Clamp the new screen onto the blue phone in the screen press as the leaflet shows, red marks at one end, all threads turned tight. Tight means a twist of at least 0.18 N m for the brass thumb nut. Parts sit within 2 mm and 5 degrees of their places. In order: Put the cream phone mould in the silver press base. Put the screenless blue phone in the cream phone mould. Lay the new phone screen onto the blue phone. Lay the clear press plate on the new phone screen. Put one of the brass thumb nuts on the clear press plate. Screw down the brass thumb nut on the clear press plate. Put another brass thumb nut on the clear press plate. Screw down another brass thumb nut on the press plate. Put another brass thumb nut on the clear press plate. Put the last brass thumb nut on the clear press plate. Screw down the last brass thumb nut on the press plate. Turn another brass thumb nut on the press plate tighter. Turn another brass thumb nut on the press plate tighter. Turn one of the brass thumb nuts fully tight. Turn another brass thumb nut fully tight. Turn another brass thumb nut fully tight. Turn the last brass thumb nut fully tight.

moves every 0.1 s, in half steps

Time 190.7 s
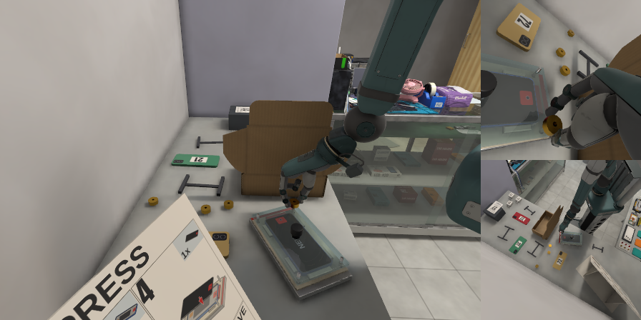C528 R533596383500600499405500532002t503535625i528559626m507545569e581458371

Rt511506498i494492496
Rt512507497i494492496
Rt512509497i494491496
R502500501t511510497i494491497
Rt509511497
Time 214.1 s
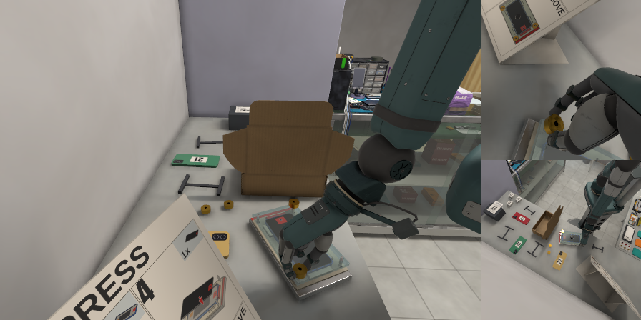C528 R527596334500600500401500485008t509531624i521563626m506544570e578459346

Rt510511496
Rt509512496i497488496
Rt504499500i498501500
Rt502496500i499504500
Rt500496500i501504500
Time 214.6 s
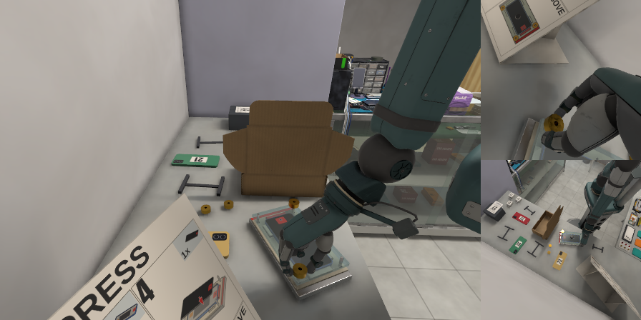C528 R527596334500600500401500485013t515527624i516567626m506544570e578459346

Rt494497500i505502500
Rt488501500i510498500
Rt485506500i513494500
Rt489508499i510492499
Rt497509499i504492499
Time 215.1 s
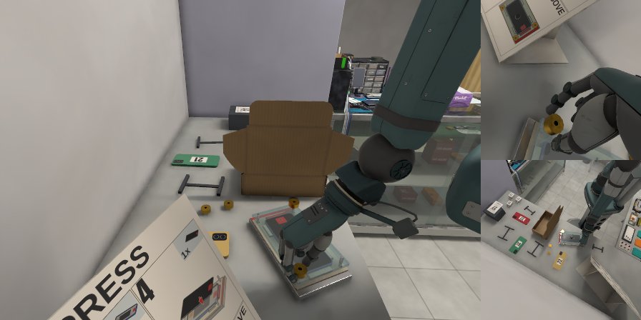C528 R527596334500600500401500485006t500531624i530561625m506544570e578459346

Rt505511499i497490498
Rt509512499i494488497
Rt510507500i494490498
Ri495491497
Rt510506499i495491497
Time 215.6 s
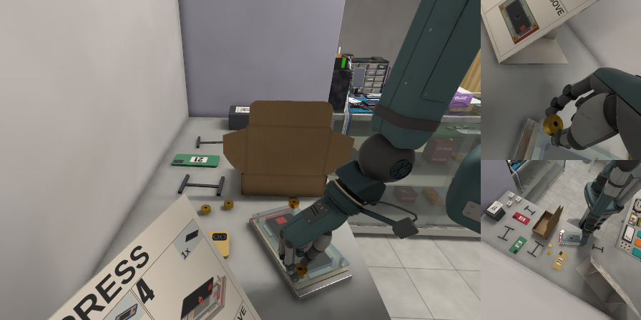C528 R527596334500600500401500485002t503535624i528559626m506544570e579459346

Rt510507498i494491496
Rt511507498i493491496
Rt512508497i493491496
Rt512509497i494490496
Rt511511497i495489496
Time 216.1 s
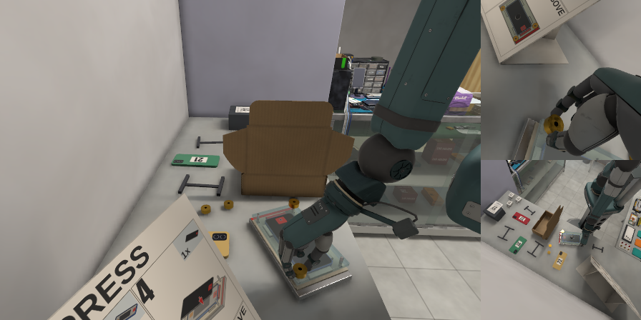C528 R527596334500600500401500485009t510530624i519563626m506544570e578459346

Rt509512497
Rt504500499i497500499
Rt502497499i499503499
Rt502496499i500503499
Rt498497500i504502500
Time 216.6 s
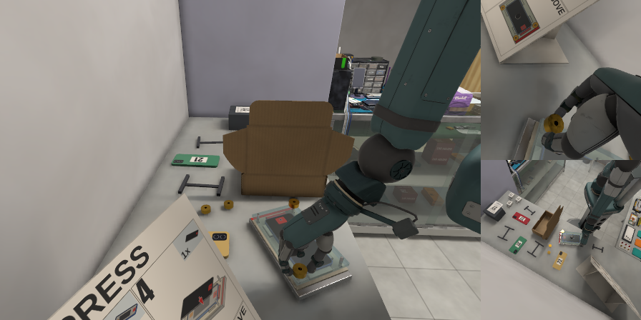C528 R527596334500600500401500485014t515526624i515567625m506544570e578459346

Rt491500500i509500500
Rt486504500i513496500
Rt486507500i512493500
Rt493508500i506492500
Rt502510500i499491499
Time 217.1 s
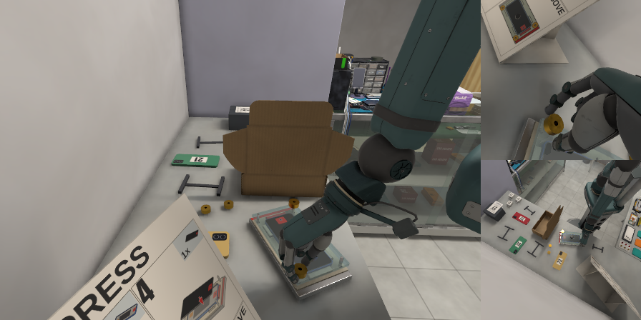C528 R527596334500600500401500485005t500532624i530560625m506544570e578459346

Rt508512499i494488497
Rt509511498i493488496
Rt510507499i495491497
Ri495491497
Rt511507499i495491497
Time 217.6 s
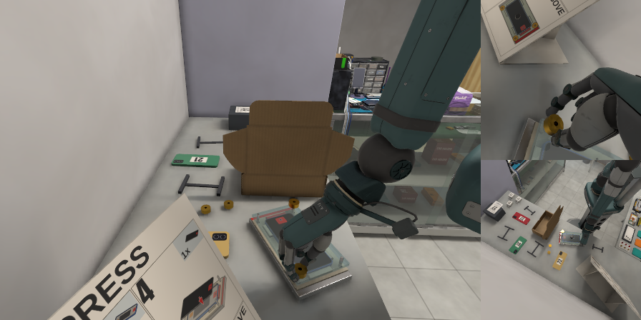C528 R527596334500600500401500485002t503534624i527560626m506544570e578459346

Rt511507498i494491496
Rt512508497i493491496
Rt512509497i493490496
Rt511510497i494489496
Rt510511496
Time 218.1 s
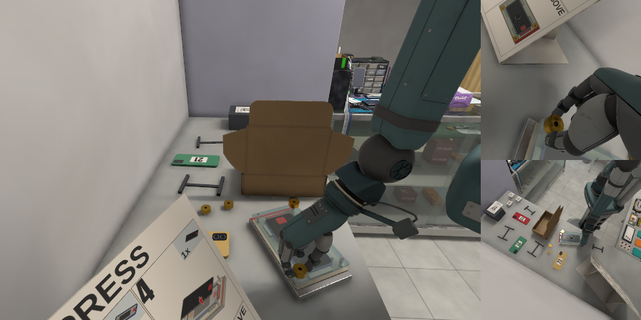C528 R527596334500600500401500485009t511529625i517564626m506544570e578459346

hold
Rt503498499i499501499
Rt502496500i499504500
Rt500496500i501504500
Rt494499500i506501500
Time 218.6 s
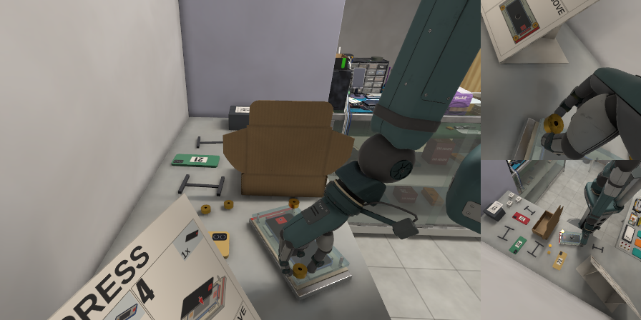C528 R527596334500600500401500485015t515525624i516568625m506544570e578459346

Rt488503500i512497500
R500500500t485506500i513494500
Rt490508500i509493499
Rt498509500i502492499
Rt506511499i496489498
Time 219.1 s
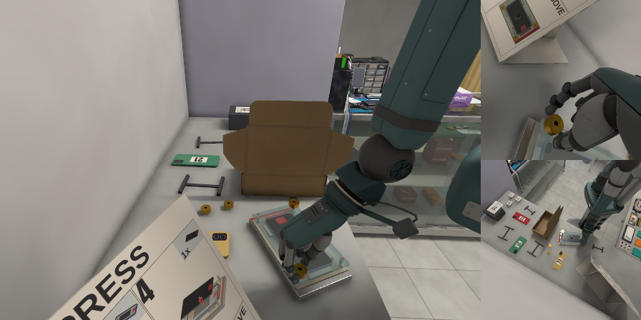C528 R527596334500600500401500485003t501534624i530560625m506544570e578459346

Rt510512499i494488497
Rt510507499i494490497
Rt510507499
Rt510507498i494491496
Rt511507498i494491496
Rt511508498i493491496
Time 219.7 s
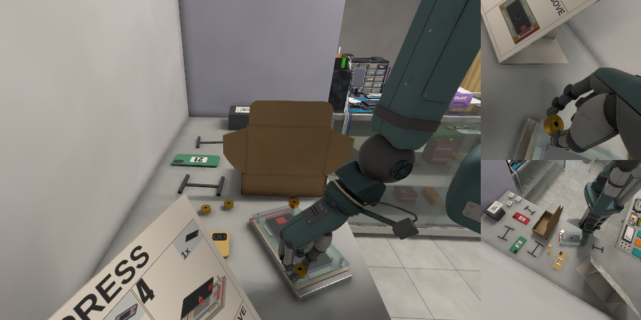C528 R527596334500600500401500485004t505533624i526561626m506544570e578459346

Rt512509497i494490496
Rt511510497i494490496
Rt511511496
Ri497488496
Rt503499500i497500500
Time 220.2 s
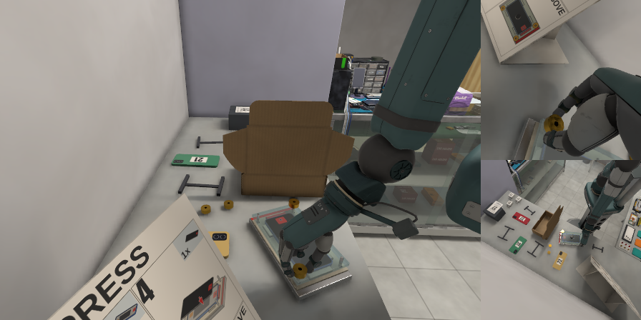C528 R527596334500600500401500485009t514529624i517564625m506544570e578459346

Rt501496500i499503500
Rt500496500i500504500
Rt496497499i505502499
Rt490501500i510499500
Rt486505500i513495500
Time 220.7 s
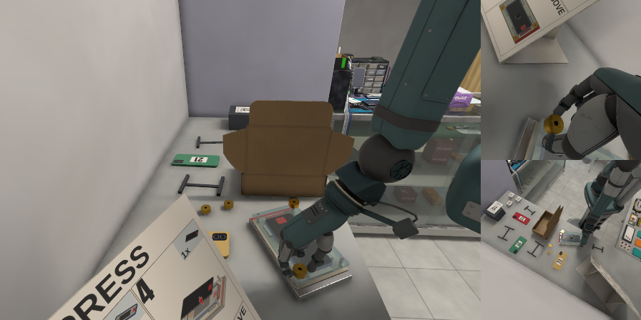C528 R527596334500600500401500485015t513525624i518567625m506544570e578459346

Rt487507500i512493500
Rt495508500i505492499
Rt503510499i498490498
Rt509512499i494488497
Rt510508499i493490497
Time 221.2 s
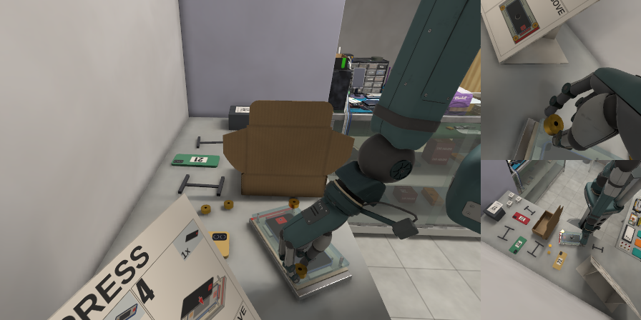C528 R527596334500600500401500485001t502535624i529558625m506544570e578459346

Ri494491497
Rt509507499
Rt510507498i494491496
Rt511507498
Rt512508497i493491496
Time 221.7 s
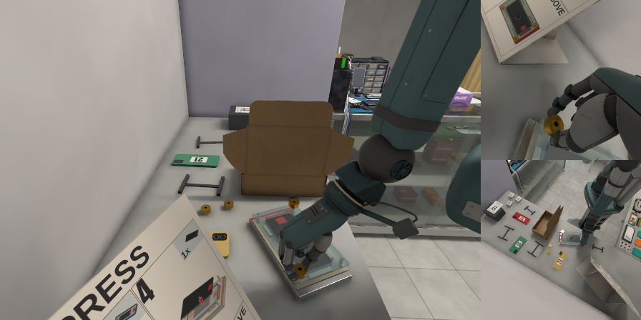C528 R527596334500600500401500485005t505532624i524561626m506544570e578459346

Rt512509497i494490496
Rt511511497i495489496
Rt510512496i497488496
Rt504500500i497500500
Rt502497500i498502500
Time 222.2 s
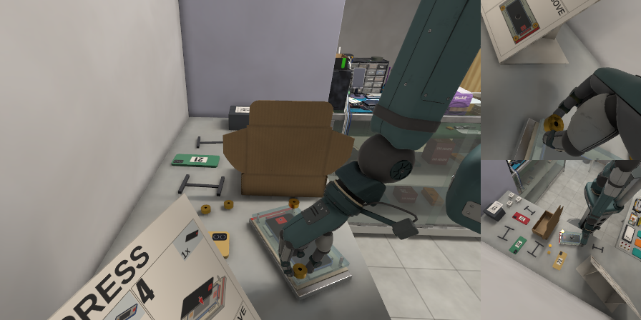C528 R527596334500600500401500485010t515529624i516564626m506544570e578459346

Rt501496500i499504500
Rt498497499i502503499
Rt493499499i508500499
Rt487503500i513496500
Rt486507500i513493500
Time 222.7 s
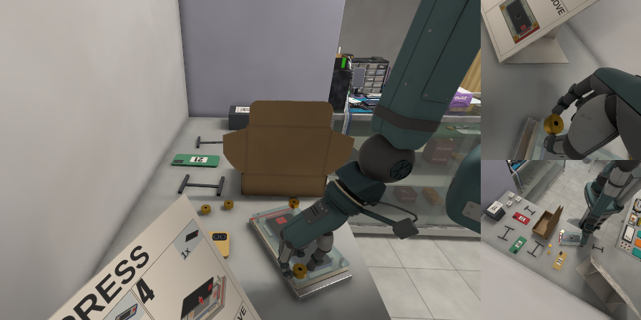C528 R527596334500600500401500485014t508526624i523566625m506544570e578459346

Rt491508500i508493500
Rt500510500i501491499
Rt507511499i495489497
Rt509511498i493488496
Rt510507499i494491497
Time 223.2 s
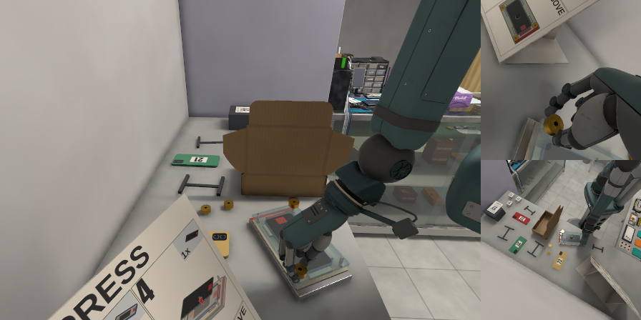C528 R527596334500600500401500485001t502536624i529558625m506544570e578459346

Ri494491497
Rt510506499i494492497
Rt511507498i494491496
Rt512508497i494491496
Rt512509497i494490496
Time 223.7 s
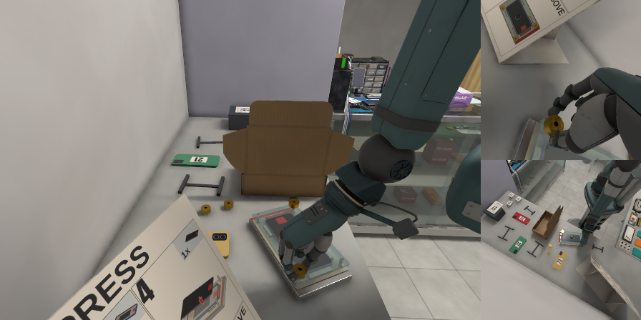C528 R527596334500600500401500485006t506532624i524562626m506544570e578459346

Rt511510497i494490496
Rt510511497
Rt509512496i498488496
Rt503499500i498501500
Rt502496500i499504500
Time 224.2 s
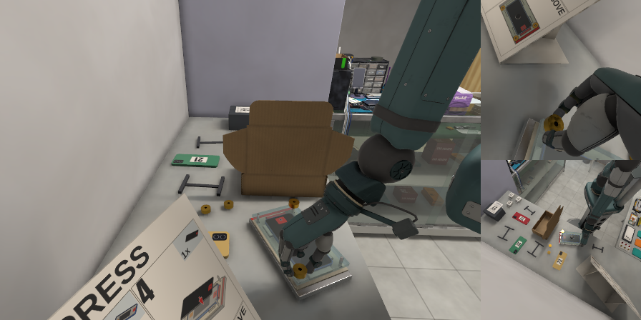C528 R527596334500600500401500485010t515529624i516564625m506544570e578459346

Rt499496500
Rt495498499i505502499
Rt489501500i511498500
Rt486505500i514494500
Rt489507500i511492500
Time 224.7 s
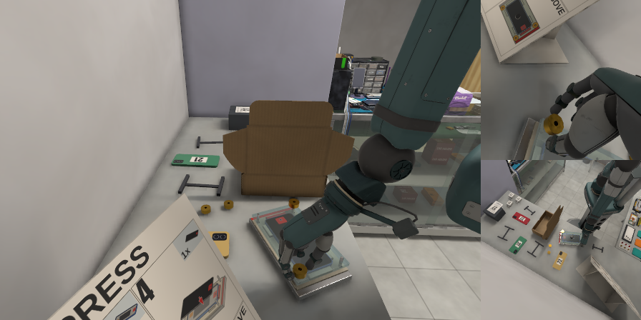C528 R527596334500600500401500485013t505527624i526566625m506544570e578459346

Rt496509499i503492499
Rt504511499i496490498
Rt509512499i493488497
Rt510507500i494491498
Ri495491497
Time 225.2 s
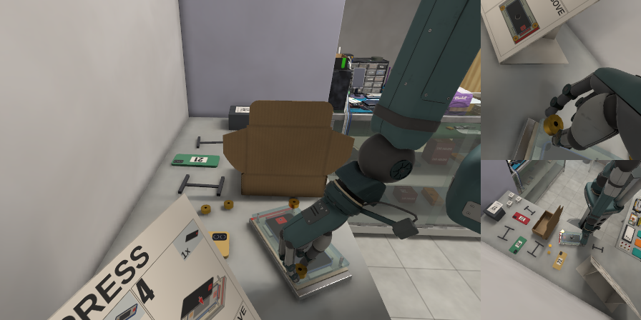C528 R527596334500600500401500485001t502535624i528559625m506544570e578459346

Rt510507498i495491496
Rt510507498i494491496
Rt511507498i493491496
Rt512508497
Rt512510497i495490496
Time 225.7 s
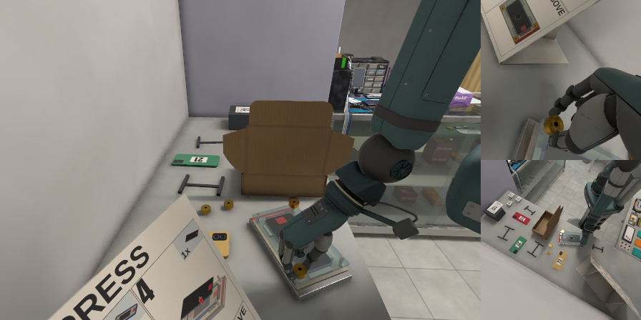C528 R527596334500600500401500485007t507531624i522562626m506544570e578459346

Ri496489496
Rt509512497i496488496
Rt504499499i496500499
Rt503497499i498503499
Rt501496499i500504499
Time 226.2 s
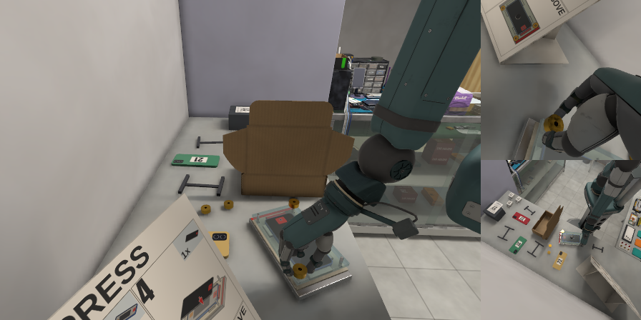C528 R527596334500600500401500485012t515528624i515565625m506544570e578459346

Rt497497500i503502500
Rt491500500i509500500
R500500500t486504500i513496500
Rt487507500i513493500
Rt493508500i507492500
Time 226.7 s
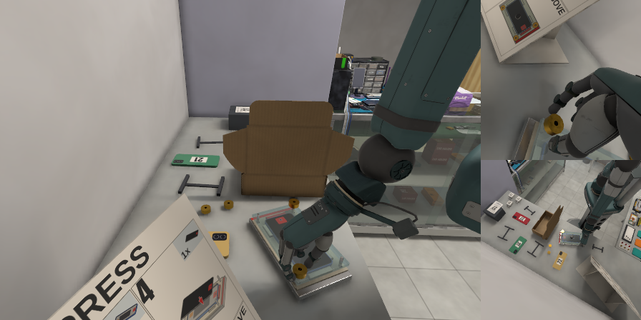C528 R527596334500600500401500485010t502529624i528564625m506544570e578459346

Rt502510500i499490499
Rt508512499i494488497
Rt509511499i493488497
Rt509507499i494491497
Rt510506499
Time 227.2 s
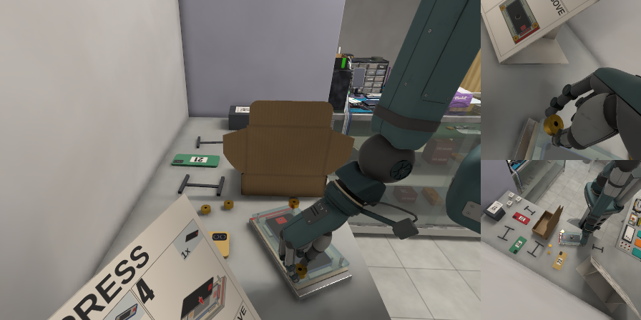C528 R527596334500600500401500485001t503535624i528559626m506544570e578459346

Rt510506498i494492496
Rt511507498i494492496
Rt512508497i494491496
Rt512509497i494490496
Rt511510497
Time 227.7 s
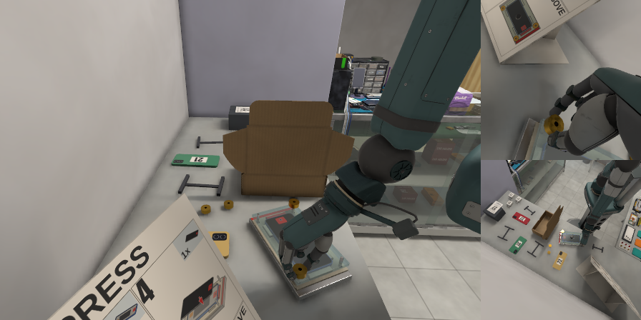C528 R527596334500600500401500485008t509531624i521563626m506544570e578459346

Rt510511497i496488496
Ri498488496
Rt503498500i498502500
Rt501495499i499504499
Rt499496499i501504499
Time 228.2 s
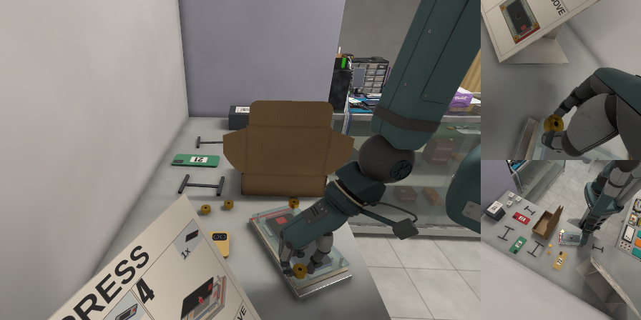C528 R527596334500600500401500485012t515527624i516566625m506544570e578459346

Rt493498500i506501500
Rt488503500i512497500
Rt485506500i513494500
Rt490508500i509492500
Rt498509500i502492499
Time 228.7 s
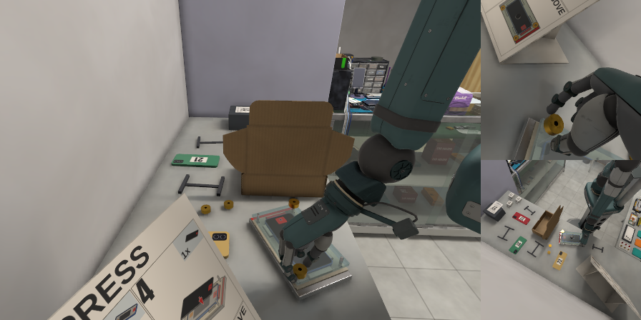C528 R527596334500600500401500485008t500530624i530562625m506544570e578459346

Rt506511499i496489498
Rt509512499i493488497
Rt510507499i494491497
hold
Rt511506499i495492497
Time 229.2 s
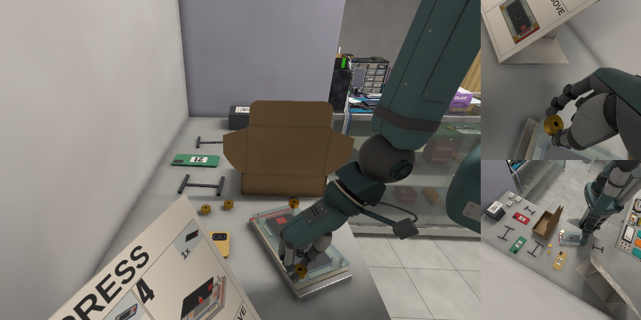C528 R527596334500600500401500485002t503535624i527559625m506544570e578459346

Rt511507498i494491496
Rt512508497i494491496
Rt512509497i494491496
Rt511510497i494490496
Rt511511497i495489496
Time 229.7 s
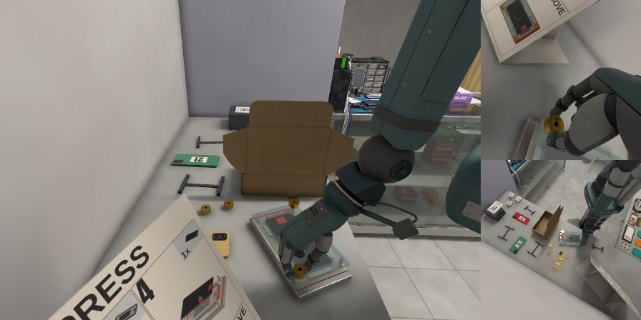C528 R527596334500600500401500485008t509531624i521563626m506544570e578459346

hold
Rt504499500i498500500
Rt502496500i499503500
Rt500496499i500504499
Rt496497499i504502499
